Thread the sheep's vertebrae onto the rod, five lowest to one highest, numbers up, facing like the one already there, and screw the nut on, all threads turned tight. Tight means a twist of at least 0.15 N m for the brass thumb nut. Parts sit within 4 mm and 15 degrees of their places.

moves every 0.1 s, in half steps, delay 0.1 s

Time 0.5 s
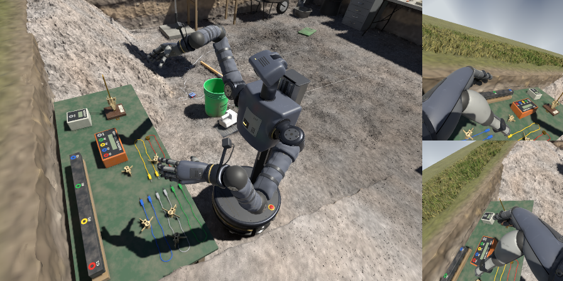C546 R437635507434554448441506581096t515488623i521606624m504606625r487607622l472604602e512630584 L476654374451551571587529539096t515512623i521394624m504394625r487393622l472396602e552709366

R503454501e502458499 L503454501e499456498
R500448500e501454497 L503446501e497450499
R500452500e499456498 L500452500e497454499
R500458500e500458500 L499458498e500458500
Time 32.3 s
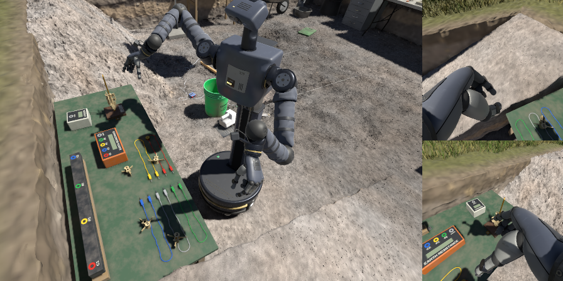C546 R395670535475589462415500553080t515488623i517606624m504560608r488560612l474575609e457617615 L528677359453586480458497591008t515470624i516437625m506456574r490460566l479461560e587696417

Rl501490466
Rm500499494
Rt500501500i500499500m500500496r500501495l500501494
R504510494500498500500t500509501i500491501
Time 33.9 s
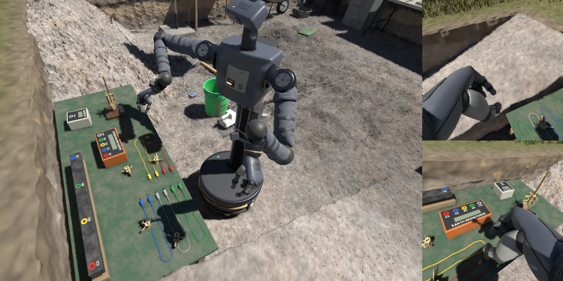C546 R411712504485589458405499533014t515527625i516567625m506544574r490540566l479539560e429651593 L528677359453586480458497591008t515470624i516437625m506456574r490460566l479461560e587696417

R533592437499486498500t500501500i499500500m500499500r500499500l500499500
R533592437500486500500t500507499i500495499m500500499r500500499l500500499e501586444
R531594437500486500500t499500500i500502500m500500501r500500501l500500501e505578444
R527588442498486501500t500499500
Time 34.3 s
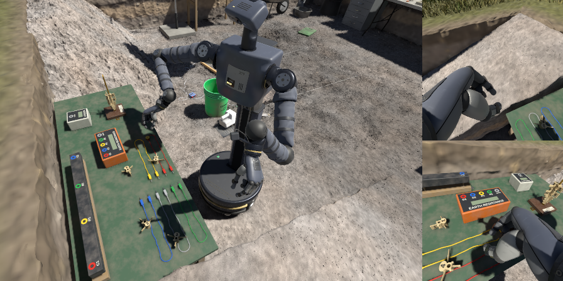C546 R420735488491589456402500521008t515530624i516562625m506543574r490540565l479539559e428675578 L528677359453586480458497591008t515470624i516437625m506456574r490460566l479461560e587696417

R525580452500488500500
R520566463500490500500
R513550473500492500500
R508530485
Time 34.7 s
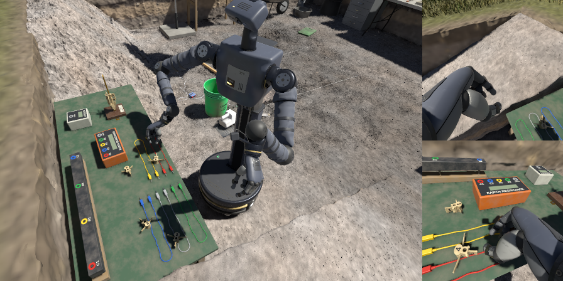C546 R424750479494589455401500513011t515528624i516565625m506544575r490540567l479539560e431684572 L528677359453586480458497591008t515470624i516437625m506456574r490460566l479461560e587696417

R504512496m500500499
hold
hold
R501500497
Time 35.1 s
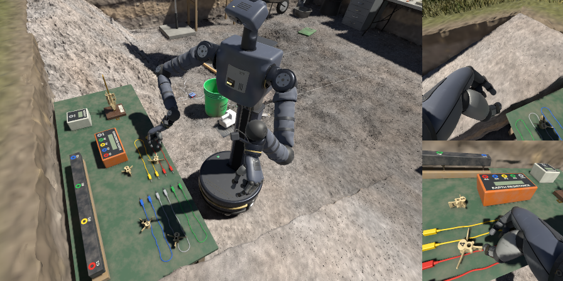C546 R425754477495589455401500511011t515528624i516565625m506544574r490540567l478539560e432687570 L528677359453586480458497591008t515470624i516437625m506456574r490460566l479461560e587696417

R504506487500496500500
R507512479500494500500
R509526478500494500500
R506540481500494500500i500501500e507518479
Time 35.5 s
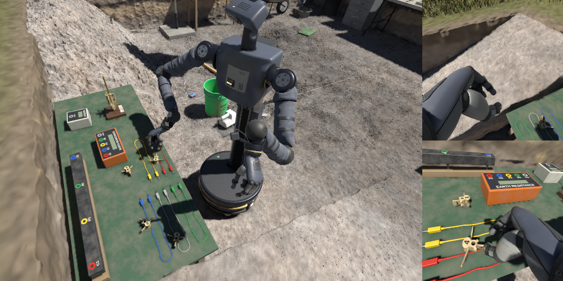C546 R427757474497589455400500508011t515528624i516565625m506544574r490540567l478539560e433690567 L528677359453586480458497591008t515470624i516437625m506456574r490460566l479461560e587696417

R504548489t500504499i500497499r500500499l500500499e507518483
R501546497t500503500i500498500e510516488
R501538502t500502500i500499500
R501524502t500505499i500495499m500500498r500500498l501500499
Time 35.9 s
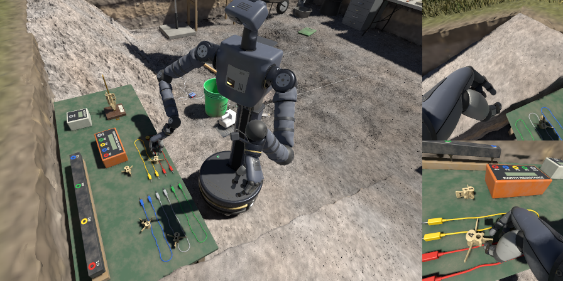C546 R427766472497589455400500506008t515531624i516563625m506543574r490540566l478539559e435693564 L528677359453586480458497591008t515470624i516437625m506456574r490460566l479461560e587696417

R501512502t500499500i500501500m500500501r500500501l501500500
Rt500504499i500496499m500500499r500500499
R500500500t500499501i500501501m500500501r500500501l500500501
Rt500501500i500499500
Rt500499501i500501501
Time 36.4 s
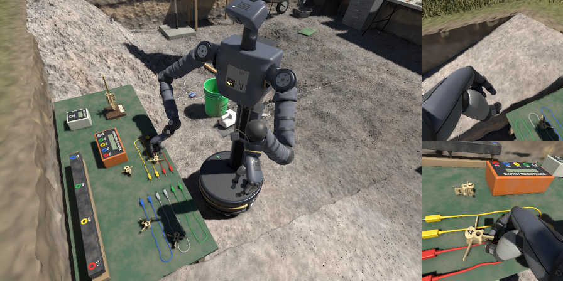C546 R427768472497589455400500506004t515533624i516561625m506543574r490540566l479539560e435694564 L528677359453586480458497591008t515470624i516437625m506456574r490460566l479461560e587696417

Rt500503501i500498501
Ri500497501
Rt500505500i500495500
Rt500506500i501494500
Rt500505500i501494500
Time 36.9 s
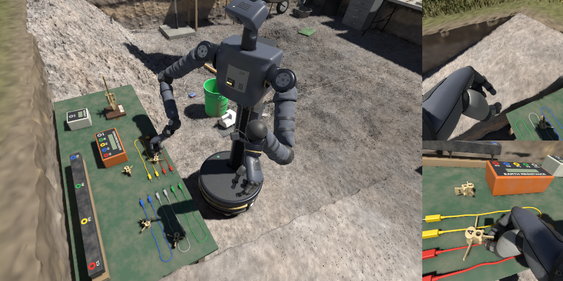C546 R427768472497589455400500506000t515538625i516557626m506543574r490540566l479539560e435694564 L528677359453586480458497591008t515470624i516437625m506456574r490460566l479461560e587696417

Rt500505500i501494500
Rt500505498i500494498
Rt501510495i502489495m500500497r500500497l500501498
Rt501516493i502487494l501500497
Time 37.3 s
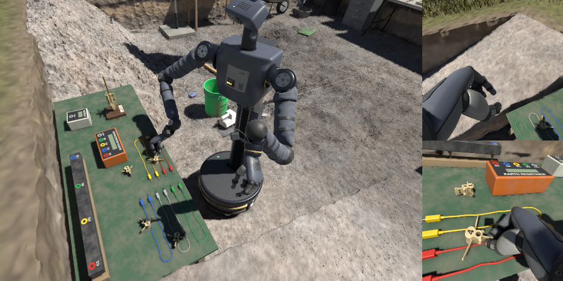C546 R427768472497589455400500506000t515538625i516553626m506543573r490540565l478539559e435694564 L528677359453586480458497591008t515470624i516437625m506456574r490460566l479461560e587696417

R500498500m500500497r500500497l501501497
R500490500t502516495i503486494m500500497r500500497l501501498
R500478500t502515495i503485494m500500497r500500497l501500498
R500462500m500500497r500500497l500500498
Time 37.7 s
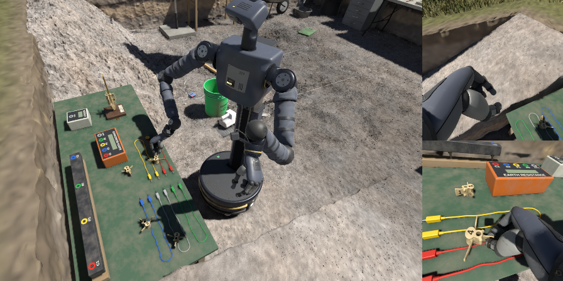C546 R427766472497589455400500506000t515540624i518554626m506544569r490540562l479540556e435694564 L528677359453586480458497591008t515470624i516437625m506456574r490460566l479461560e587696417

R500448500
R500442500t502514495m500500497r500501497l500500498
R500446500
R500466500m500500497r500501498l500501498e487482502
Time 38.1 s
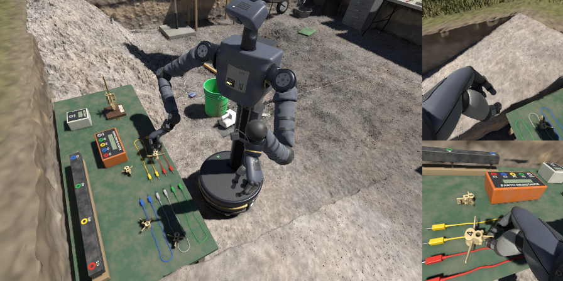C546 R427756473497589455400500506000t515540624i518554626m506544566r490540559l479540553e433690566 L528677359453586480458497591008t515470624i516437625m506456574r490460566l479461560e587696417

hold
Rt503514495m500501498r499501499
hold
R501498502m500501499r500501499l500501499
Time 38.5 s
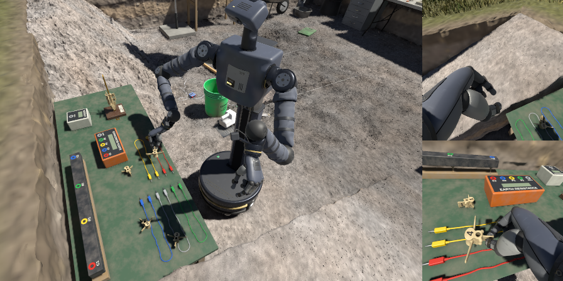C546 R427753472497589455400500506000t516540624i518554626m506544563r490542557l478541552e431688566 L528677359453586480458497591008t515470624i516437625m506456574r490460566l479461560e587696417

R495482507500504500500
R487464518500510500500
R478444529500516500500
R470428538500520500500
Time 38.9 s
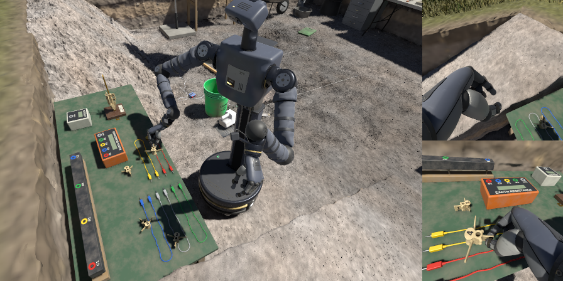C546 R425748475495589455401500511000t516540624i518554626m506545563r490542556l478542551e431686568 L528677359453586480458497591008t515470624i516437625m506456574r490460566l479461560e587696417

R460418549500524500500
R453412559500526500500
R448412566500528500500e485430546
R445416570500528500500e490426547
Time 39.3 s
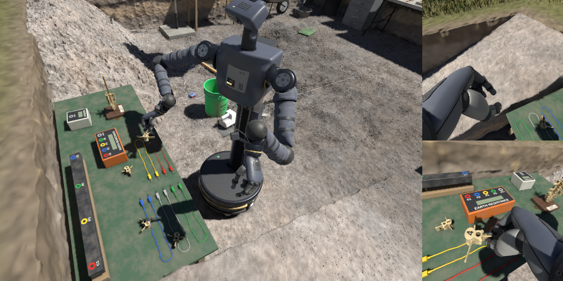C546 R414727488486589457405500532000t516540624i518554626m506545563r490542556l478542551e427672578 L528677359453586480458497591008t515470624i516437625m506456574r490460566l479461560e587696417

R444420571501528502500e495424549
R441424574501528502500e503424550
R437430576500528500500
R438434578500528500500
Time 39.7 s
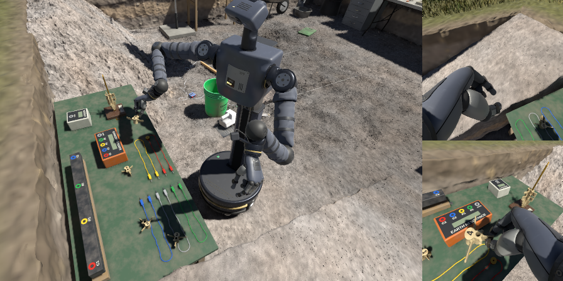C546 R401711504477589461414500551000t516540624i518554626m506545563r490542556l478542551e427656589 L528677359453586480458497591008t515470624i516437625m506456574r490460566l479461560e587696417

R435436580500528500500
R434440582502526499500t504514495r499501499
R433444585502528499500
R431448586501528502500
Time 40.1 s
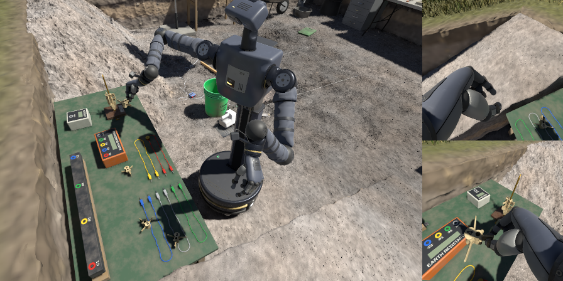C546 R389699520471589466424500565000t516540624i518554626m506545563r490543556l478542551e431644597 L528677359453586480458497591008t515470624i516437625m506456574r490460566l479461560e587696417

R429454587501528502500
R429458587500528500500
R427460588500528500500
R427464590501528502500
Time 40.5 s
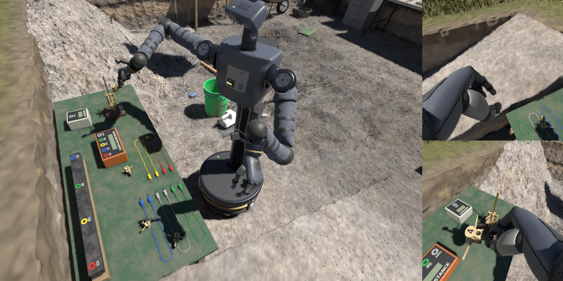C546 R373690539464589473440500580000t517540624i518554626m506545563r489543556l478542551e437633603 L528677359453586480458497591008t515470624i516437625m506456574r490460566l479461560e587696417

R425470591503528501500
R425476591500528500500
R425480591500528500500
R427484590501528502500
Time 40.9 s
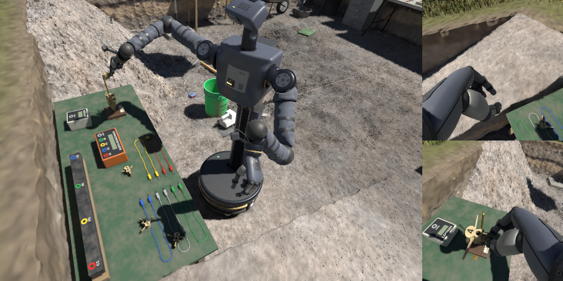C546 R354683561459589482460500591000t517540624i518554626m506545563r489543556l478542551e439630605 L528677359453586480458497591008t515470624i516437625m506456574r490460566l479461560e587696417

R432492583501526502500
R442496571501522502500
R454500556502518499500
R467502541502512499500
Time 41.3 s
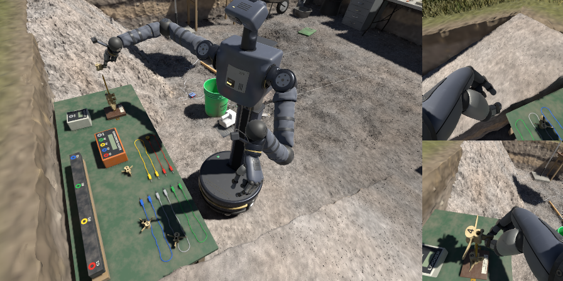C546 R341682577457590489475500597000t517540624i518554626m506545563r489543556l478542551e436635602 L528677359453586480458497591008t515470624i516437625m506456574r490460566l479461560e587696417

R484502521501506502500
R496500506
hold
hold
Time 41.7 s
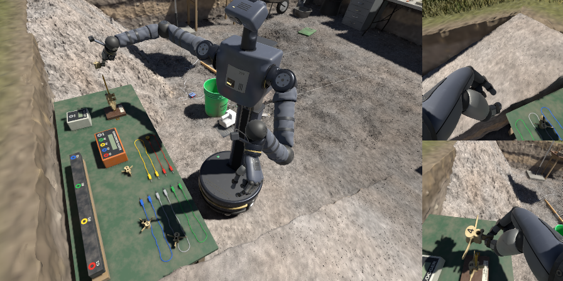C546 R339682580456589491478499598000t517540624i518554626m506545563r489543556l478542551e435636601 L528677359453586480458497591008t515470624i516437625m506456574r490460566l479461560e587696417

hold
hold
R506502490502490499500
R514508479504482498500
R516514479504482500500
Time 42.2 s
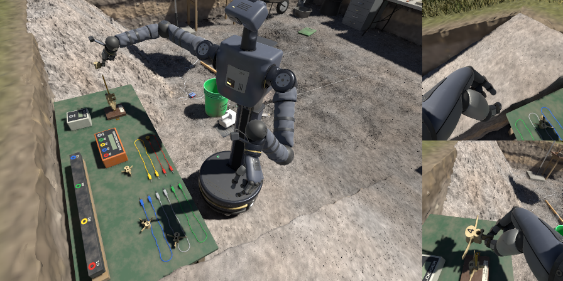C546 R340682579456589490475499597000t517540624i518554626m506545563r489543556l478542551e436635602 L528677359453586480458497591008t515470624i516437625m506456574r490460566l479461560e587696417

R512522483502488499500
R505526493500494500500
R501528497
R500522500
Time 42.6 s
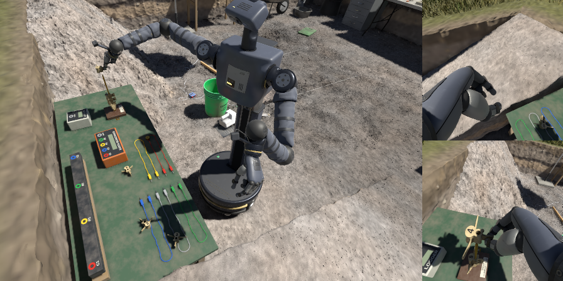C546 R342688576458590488466497594000t517540624i518554626m506545563r489543556l478542551e437633603 L528677359453586480458497591008t515470624i516437625m506456574r490460566l479461560e587696417

R500520500
R500518500
R502518499
R500518500
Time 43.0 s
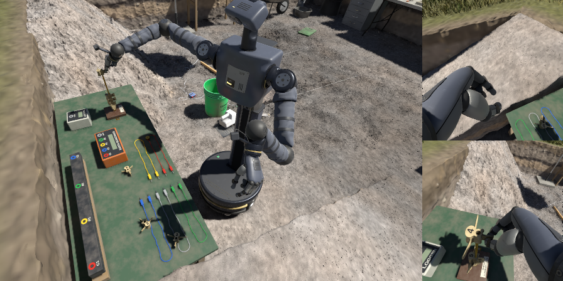C546 R342691576458590488466497594000t517540624i518554626m506545563r489543556l478542551e436634603 L528677359453586480458497591008t515470624i516437625m506456574r490460566l479461560e587696417

R500518500
R501512502
hold
hold
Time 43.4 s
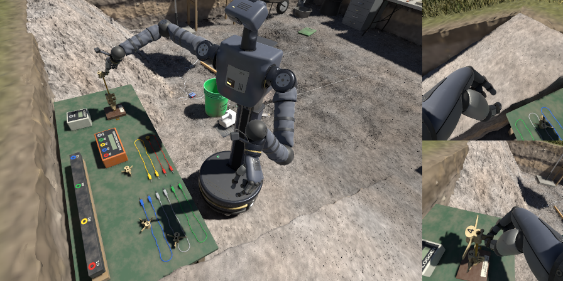C546 R342695576458590488466497594000t517540624i518554626m506545563r489543556l478542551e436635602 L528677359453586480458497591008t515470624i516437625m506456574r490460566l479461560e587696417

hold
hold
R500518500
R500540500
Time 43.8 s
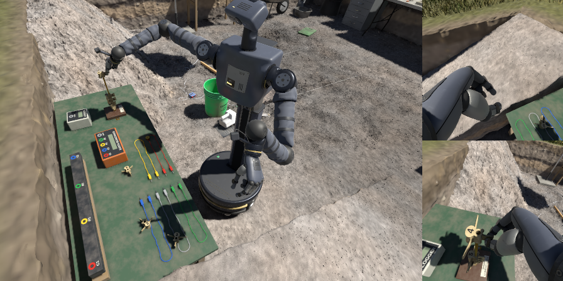C546 R342695576458590488466497594000t517540624i518554626m506545563r489543556l478542551e436635602 L528677359453586480458497591008t515470624i516437625m506456574r490460566l479461560e587696417

R500562500
R500572500
R502578499
R502578499
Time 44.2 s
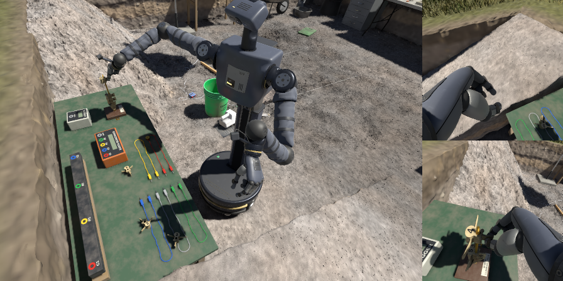C546 R342707576458590488466497594000t517540624i518554626m506545563r489543556l478542551e434638600 L528677359453586480458497591008t515470624i516437625m506456574r490460566l479461560e587696417

R500578500
R500572500
R503550501
R500524500t503511497i501488496
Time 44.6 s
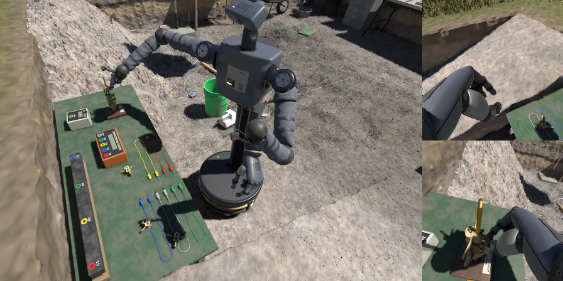C546 R342725576458590487466497594000t517540624i518554626m506545563r489543556l478542551e431646596 L528677359453586480458497591008t515470624i516437625m506456574r490460566l479461560e587696417

R500508500t501504499i500496499
Rt500499500i500501500
Rt500498500i500502500
Rt500497499i500503499
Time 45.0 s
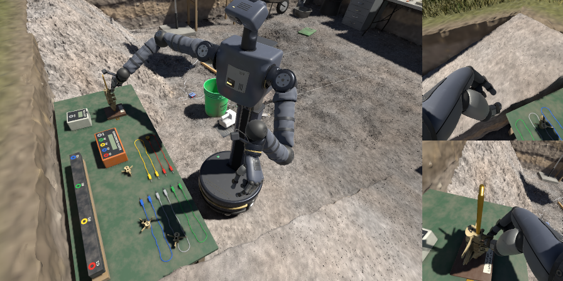C546 R342727576458590488466497594000t517538625i518556626m506545563r489543556l478542551e431647596 L528677359453586480458497591008t515470624i516437625m506456574r490460566l479461560e587696417

Rt500496500i500504500
Rt499493500i498507500m500499505r500498504l501498503
Ri498505500m500499506r500499504l500499503
Rt499496500r500498507l501498505
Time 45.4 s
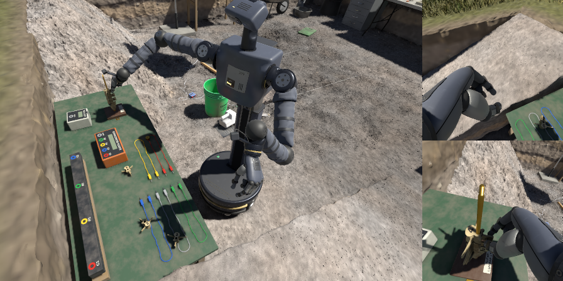C546 R342727576458590488466497594005t516533625i517562626m506544566r490541558l478541553e431647596 L528677359453586480458497591008t515470624i516437625m506456574r490460566l479461560e587696417

Rl500499503
Rm500500502r500500504
Rm500500502r500500502l500500502
Rm500500502r500500502
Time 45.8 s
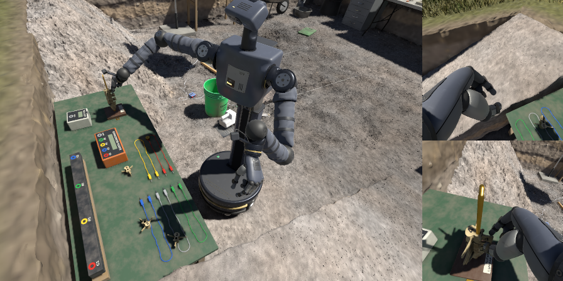C546 R342727576458590488466497594008t516530624i516563626m506544570r490540564l478539557e431647596 L528677359453586480458497591008t515470624i516437625m506456574r490460566l479461560e587696417

Ri499500500m500500502r500500502l501500502
Rm500500502
R503498501m500500502l501500501
R512492505m500500502
R521484512m500500502
R533472517l500500501
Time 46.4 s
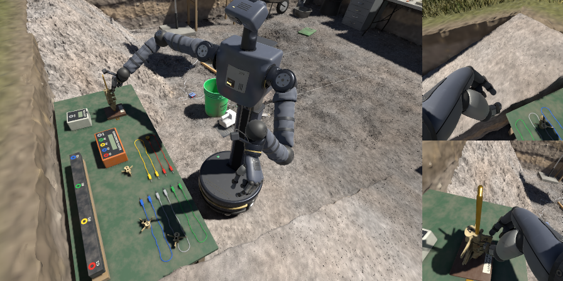C546 R343726577458590488466497594008t516530624i515564626m507543573r490540566l479539559e432644598 L528677359453586480458497591008t515470624i516437625m506456574r490460566l479461560e587696417

R546462520
R566458516
R582460508
R577468502
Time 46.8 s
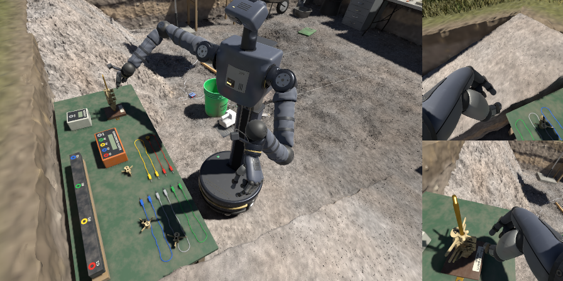C546 R355718580457590488466497594008t515530624i515564626m507543574r490540566l478539560e438629603 L528677359453586480458497591008t515470624i516437625m506456574r490460566l479461560e587696417

R559480497e523466515
R532492497
hold
R500502500
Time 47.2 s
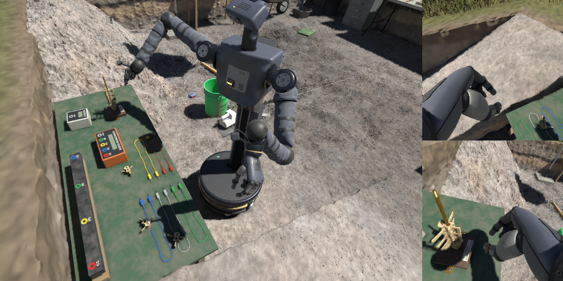C546 R366714580457590488466497594008t515530624i515564626m507543574r490540566l478539560e441624605 L529677359453586480458497591008t515470624i516437625m506456574r490460566l479461560e587696417

hold
hold
B503500506
B509500516
